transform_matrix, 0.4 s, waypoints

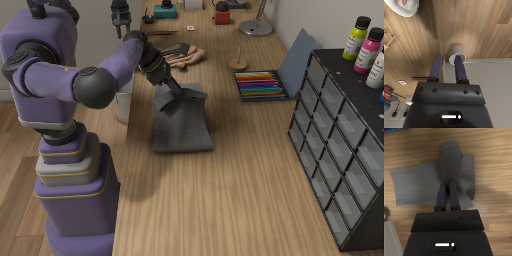R 419 -91 170, 57 -1 -82, -2 -100 0, 7. L 217 383 114, 0 0 -100, -99 15 0, 27. Camera 410 -833 689, 5 74 -67, 100 -7 0
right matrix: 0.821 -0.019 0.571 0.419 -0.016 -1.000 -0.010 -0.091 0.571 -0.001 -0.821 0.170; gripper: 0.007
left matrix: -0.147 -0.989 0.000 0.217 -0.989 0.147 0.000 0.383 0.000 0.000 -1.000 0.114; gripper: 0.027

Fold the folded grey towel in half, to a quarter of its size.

right matrix: 0.840 -0.013 0.542 0.419 -0.011 -1.000 -0.008 -0.006 0.542 0.001 -0.840 0.154; gripper: 0.005
